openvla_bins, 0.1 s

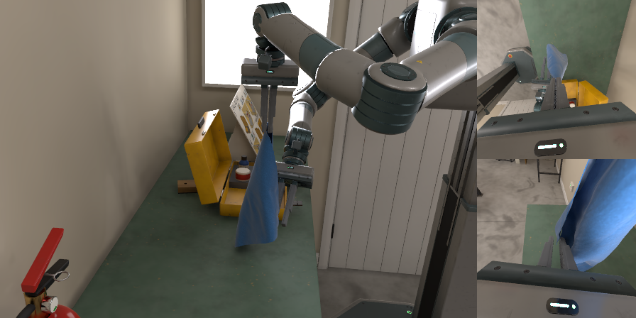R 112 167 1193, -26 87 -42, -95 -15 28, 16. L 71 -80 1083, -1 84 54, -100 -5 6, 2. Base. Camera 738, 3 -92 -38

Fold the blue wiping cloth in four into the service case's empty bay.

128 128 128 128 128 128 32 128 128 128 128 128 128 7 128 128 128
